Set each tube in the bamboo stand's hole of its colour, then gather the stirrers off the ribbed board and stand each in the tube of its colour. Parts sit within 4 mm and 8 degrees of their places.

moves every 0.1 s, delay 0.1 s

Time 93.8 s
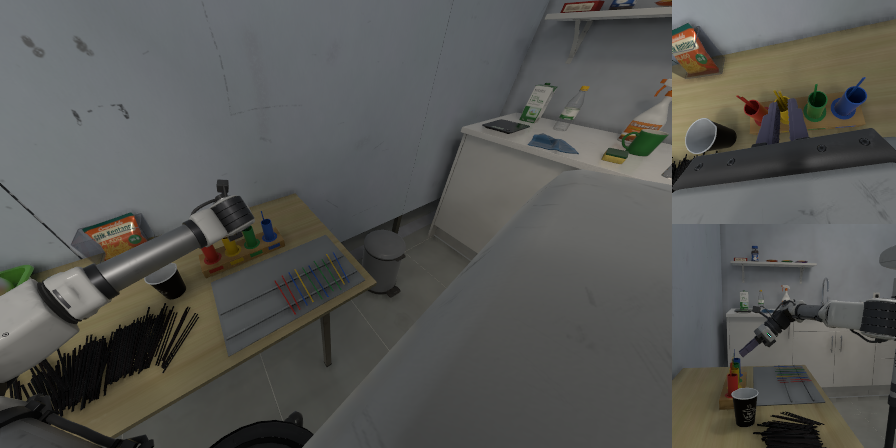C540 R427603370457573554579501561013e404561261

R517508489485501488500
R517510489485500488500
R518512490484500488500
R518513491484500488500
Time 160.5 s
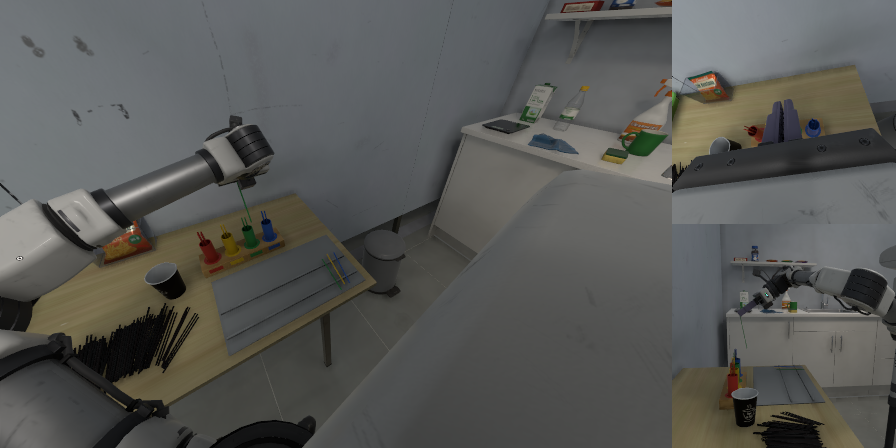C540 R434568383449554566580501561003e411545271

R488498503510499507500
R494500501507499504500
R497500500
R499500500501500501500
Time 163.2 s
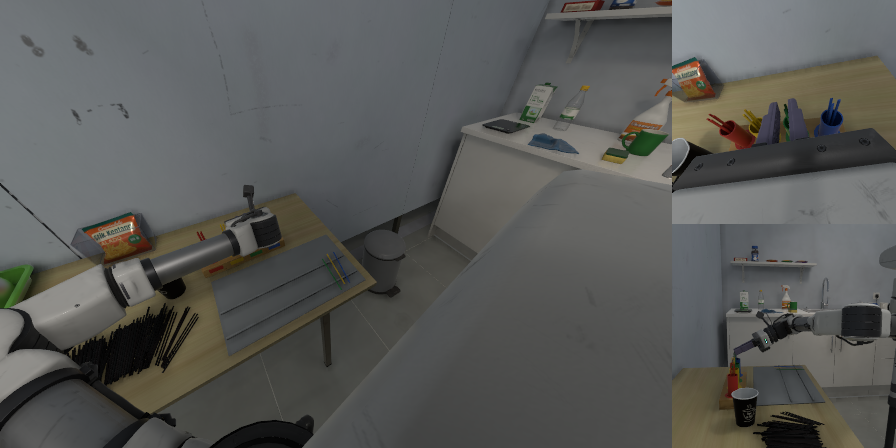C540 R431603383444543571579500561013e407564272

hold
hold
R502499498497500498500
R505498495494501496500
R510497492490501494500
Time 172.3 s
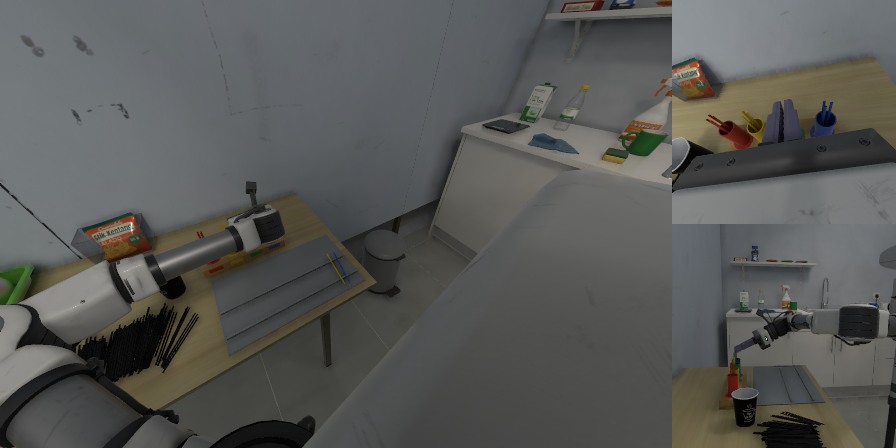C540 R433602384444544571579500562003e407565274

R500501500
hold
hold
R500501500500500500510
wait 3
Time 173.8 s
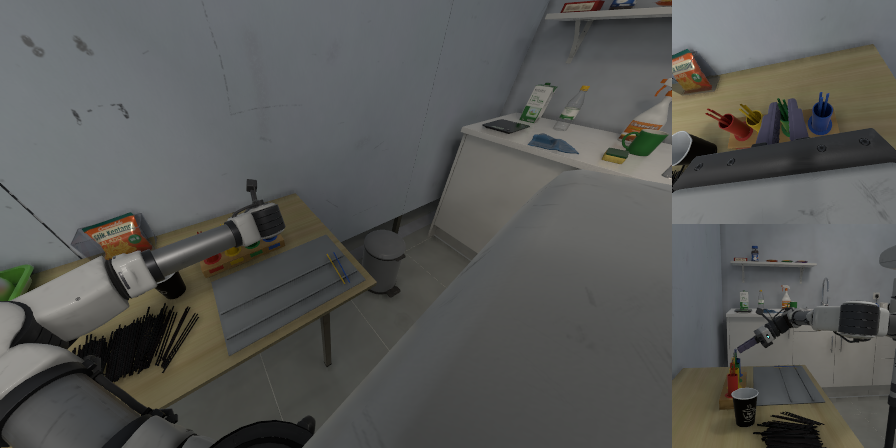C540 R437602380451560563580502560013e408562274

R524502494484502489500e506494512
R526504496483502489500e508500518
R528507497483502489500e509500520
R530509499483502490500e512500524
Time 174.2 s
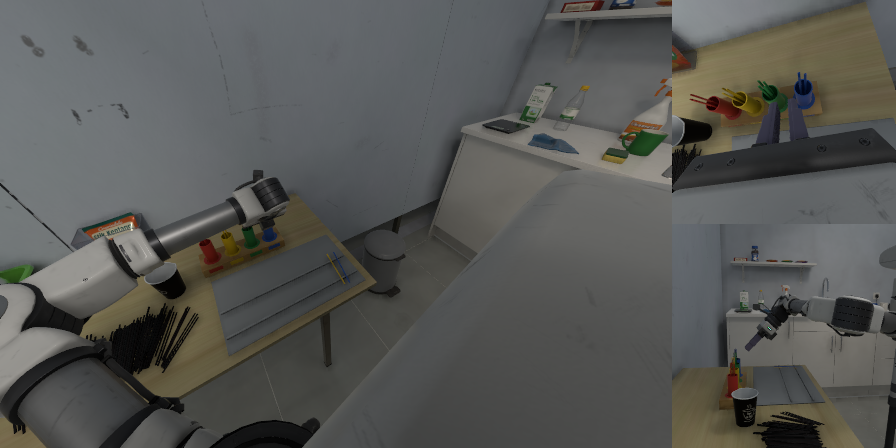C540 R447604379462577550582504557013e411560280

R531510500483502490500
R532511502483503489500
R532513503484502489500
R532515503484502490500
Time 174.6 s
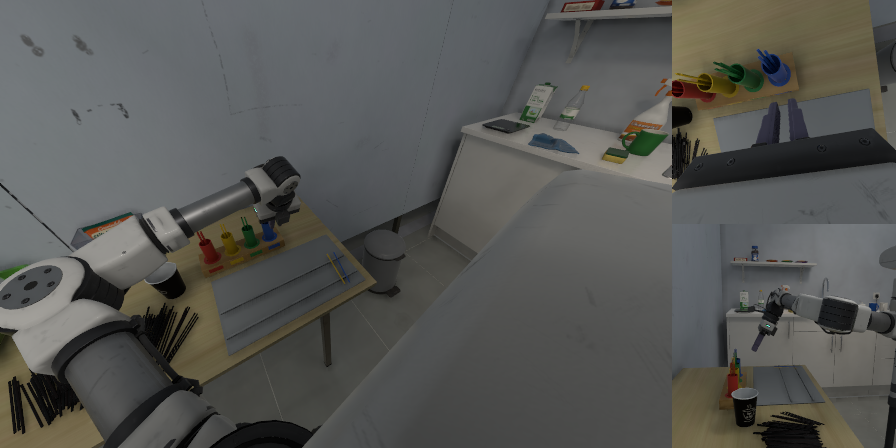C540 R460608379475592531584505553013e417562291

R533516504484502490500
R532515504483502490500
R532516504483502489500
R531517503484503489500
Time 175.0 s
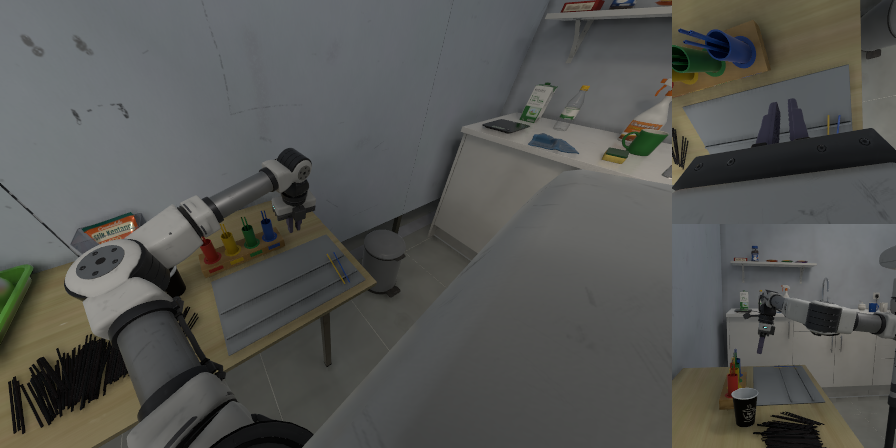C540 R473615381490599508587505550013e426566303

R529517503484503490500
R527516502484502490500
R525516502484502490500e526512523
R522516501484502489500e524508519
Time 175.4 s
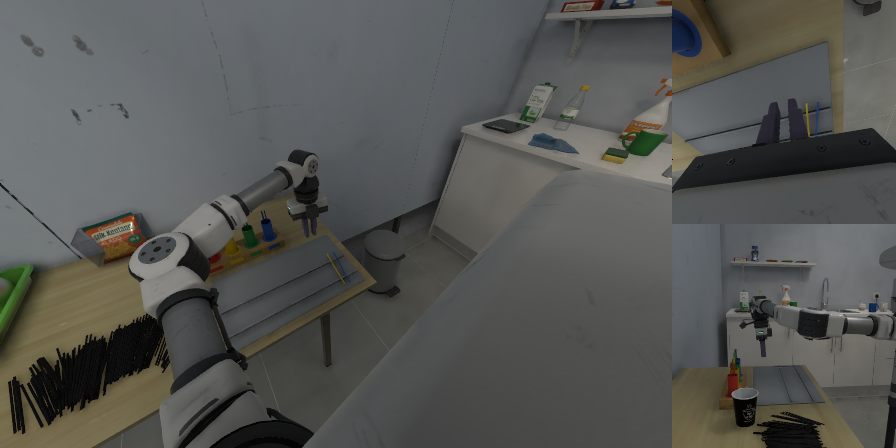C540 R486623382506598482589503545013e436572313

R520514499484502490500e524507517
R516513498485502490500
R513511497487502492500
R507509497492501495500
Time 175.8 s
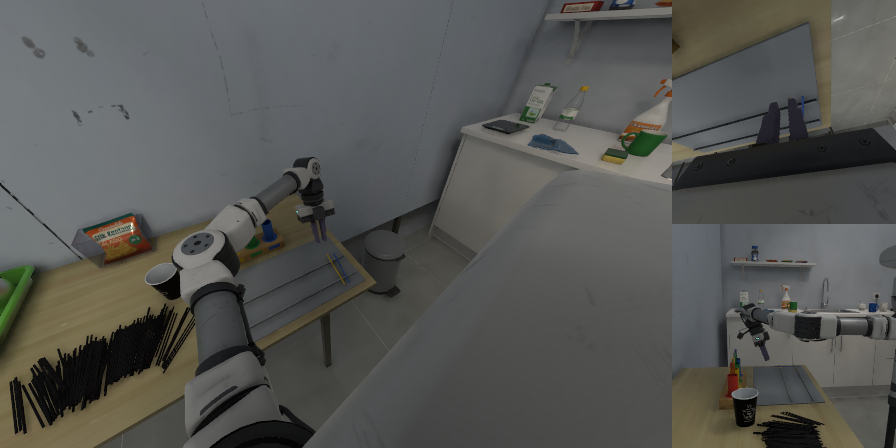C540 R491627381517592464590500543013e445576319

R505507497496501498500
R501504499499500499500
R501503499
Re499489500
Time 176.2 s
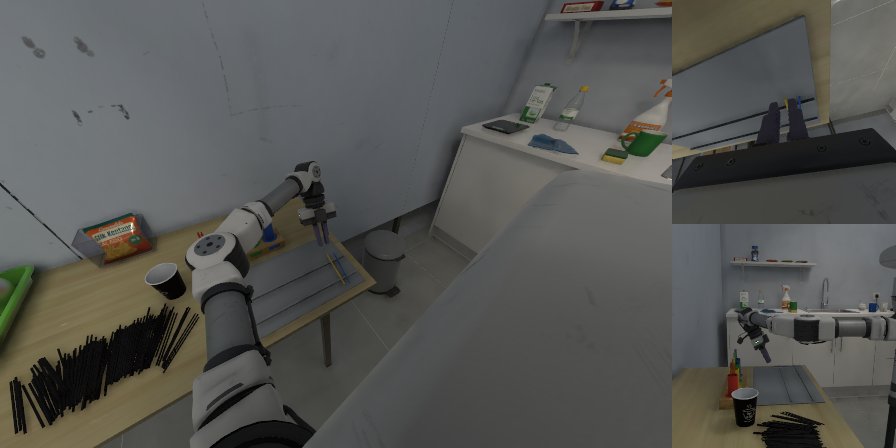C540 R493630380519590460591500542013e447578320

Re500489501
Re501490501
Re501491501
Re501491501
Re501491501
R500501499
R503508495e496498498
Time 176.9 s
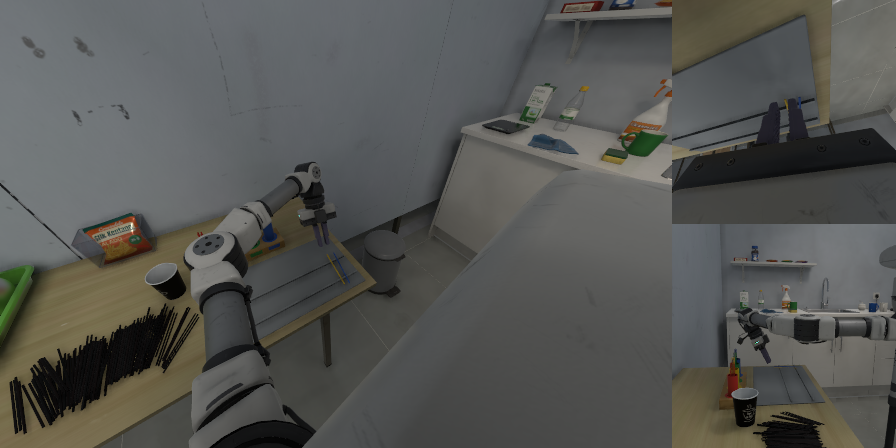C540 R493630380519590460591500542013e446578320

R505516492500500501500e495498497
R504518492e495499497
R503515495e497504498
R501510498
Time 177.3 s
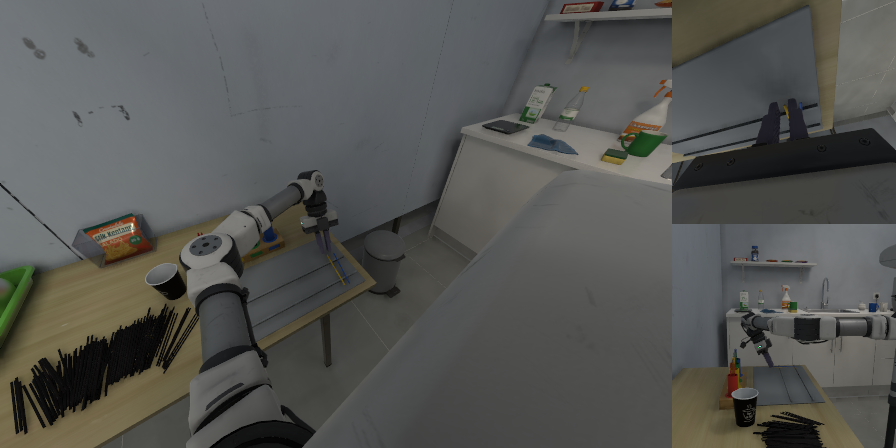C540 R494636377518590460591500542013e444578319

R500506499
R500502500
hold
hold
R500500500500500500487
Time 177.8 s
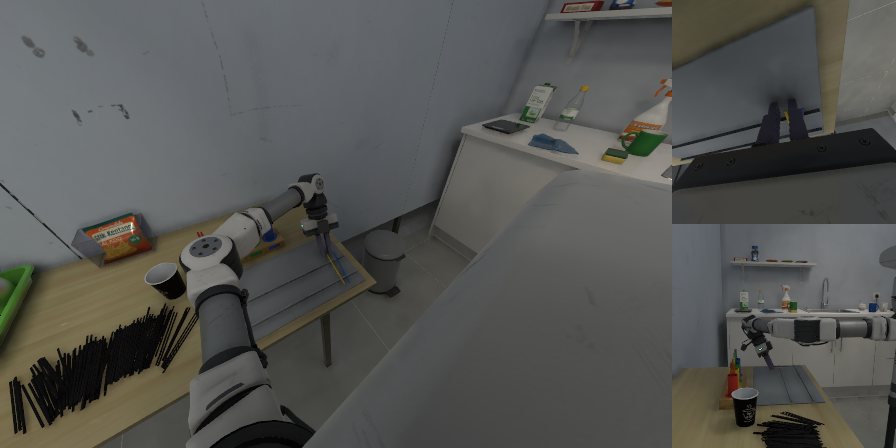C540 R495637377518590460591500542013e444579319

hold
hold
hold
hold
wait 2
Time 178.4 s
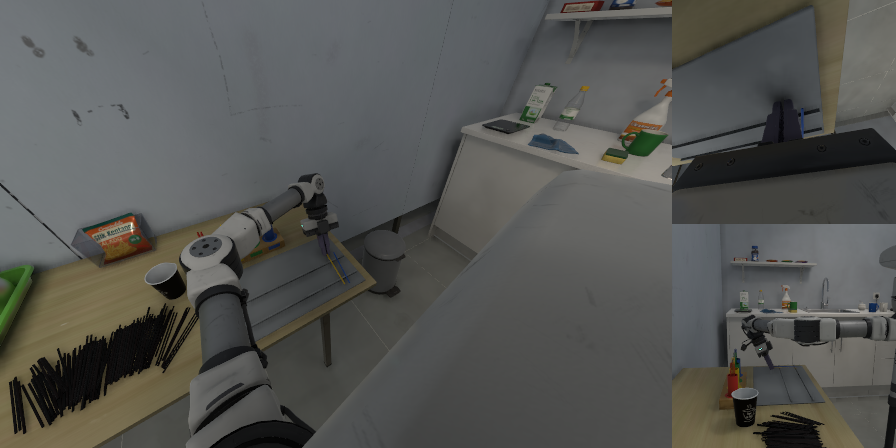C540 R495637377518590460591500542003e444579319

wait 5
R498493501501500501500
R496484501504499502500
R491472501509499505500
R486465501513498508500
R481461501515498510500
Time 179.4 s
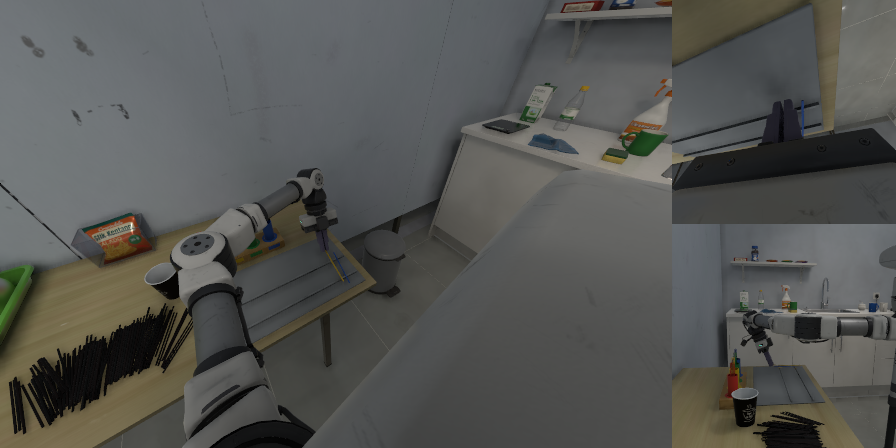C540 R492630377514594469590501543003e439571315

R477460501516498510500
R474460501516498510500
R472459500516498510500
R469460499516498510500
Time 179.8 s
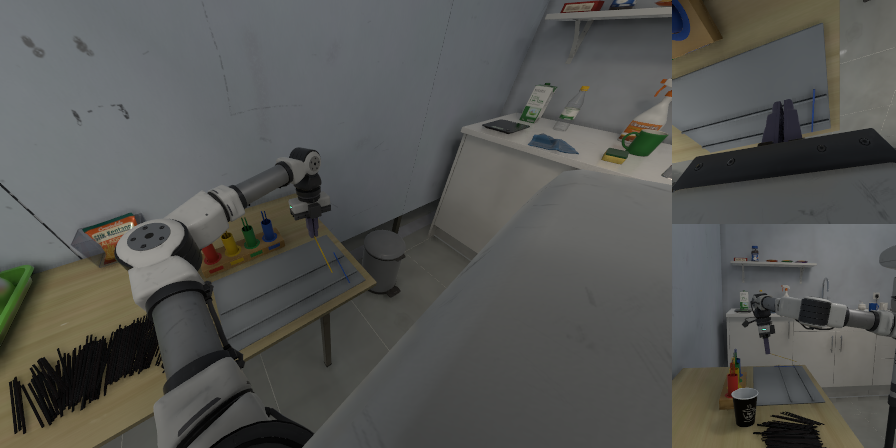C540 R481611378499600494588504547003e431557306

R466461499516498510500
R464463499516498510500
R464463499516498511500
R463465499517498511500e483484469
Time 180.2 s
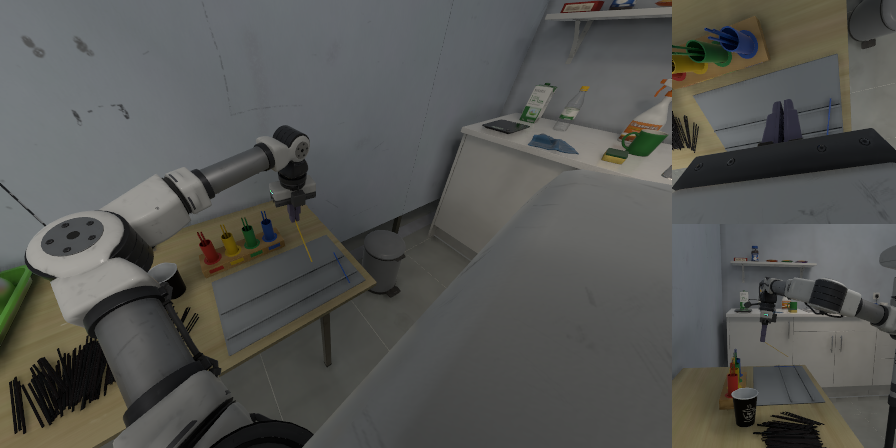C540 R468597377486598515586505550003e424546294

R462466499517498510500e481495470
R460468499516498510500e482497470
R460470499516497510500e484495469
R461472498516498511500e484503472
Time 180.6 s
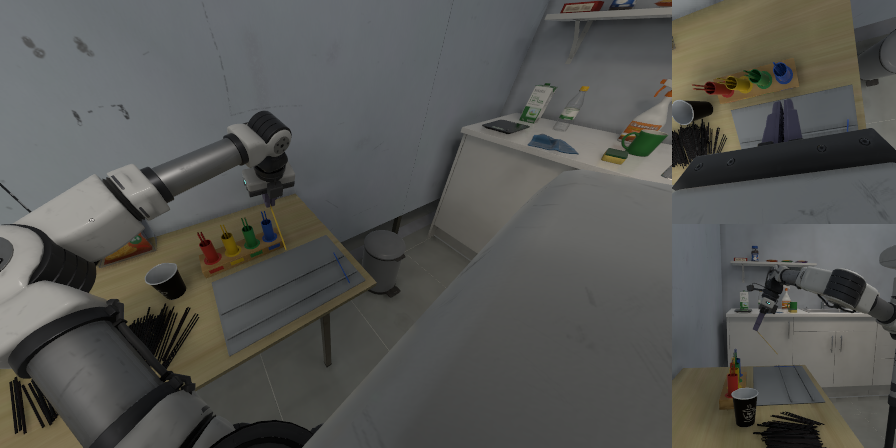C540 R452583377472589537584505554003e417544281

R462475498517498511500e483509472
R462478498517498510500e485507471
R463480498517497510500e487503469
R465484498516497510500e489504471
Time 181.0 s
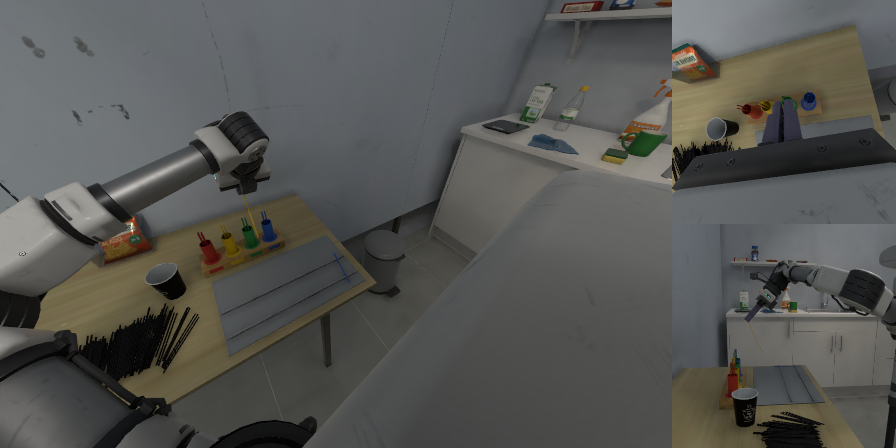C540 R436573376458572555582503557003e410546269

R468488498516498511500e490506473
R471492498515498510500
R476495498514498509500
R483498499511499506500
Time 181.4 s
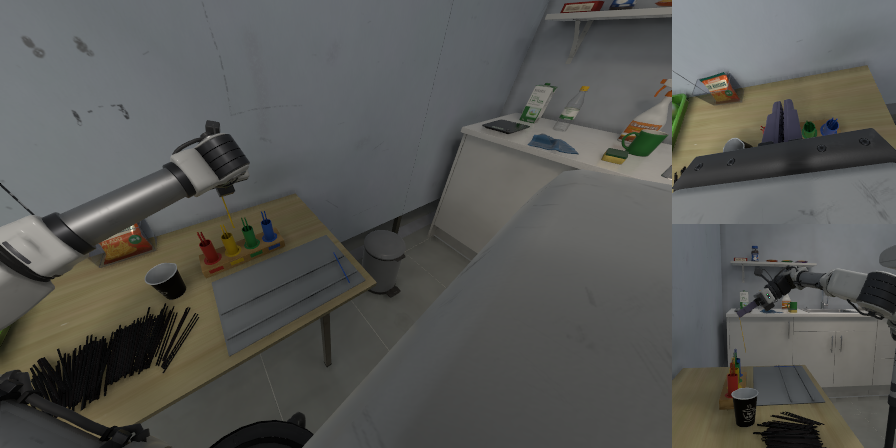C540 R423569376448552567579501561003e406549259

R490499500507500504500
R495500500503499502500
hold
hold
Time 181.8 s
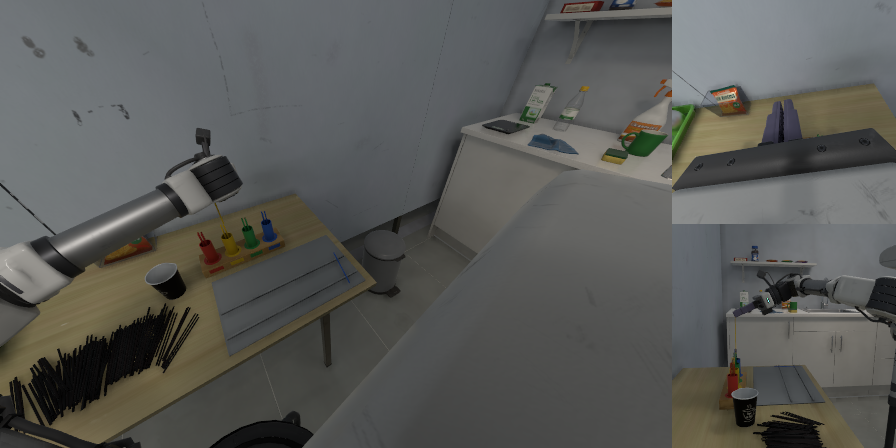C540 R420568375444543571579500562003e406551257

R500509500
R500519500
R500534500
R499546500
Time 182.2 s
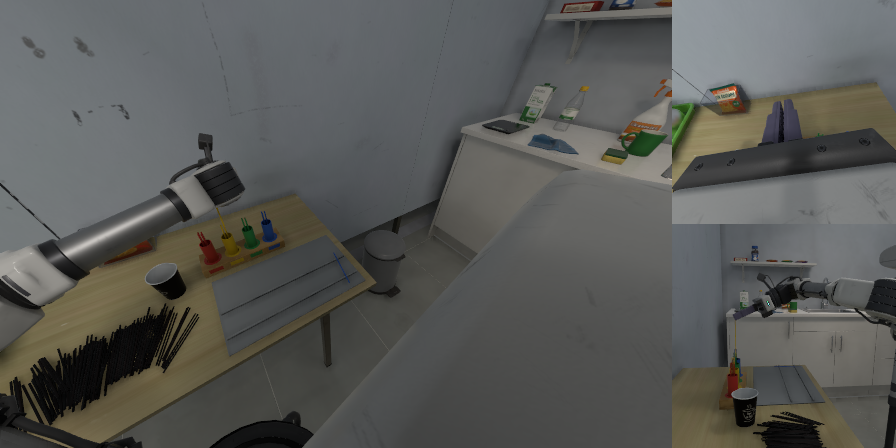C540 R420573376444543571579500562003e405554257

R500552500e494530503
R500551501
R500545501
R500537500
